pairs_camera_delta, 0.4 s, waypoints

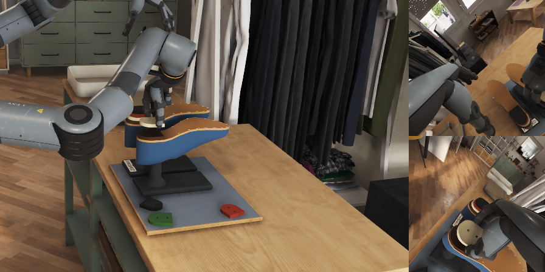R -126 -47 1554, -7 94 34, -37 -34 86, 49, tips 17 14 124, 27 79 124, 6 79 125, -13 41 59. L -150 -279 1621, -7 93 35, -96 3 -27, 96, tips 17 13 122, 29 -106 123, 6 -107 125, -18 -107 121. Camera 729, 7 -93 -36

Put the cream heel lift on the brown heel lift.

R: position x=+0 y=+5 z=+2 rotation rx=+0.0 ry=+0.4 rz=+0.2 grip=-15 thumb thumb_x=+0 thumb_y=+7 thumb_z=-1 index index_x=+0 index_y=-3 index_z=+0 middle middle_x=+0 middle_y=-3 middle_z=-1 ring ring_x=+0 ring_y=+0 ring_z=+0 | L: position x=+0 y=+0 z=+0
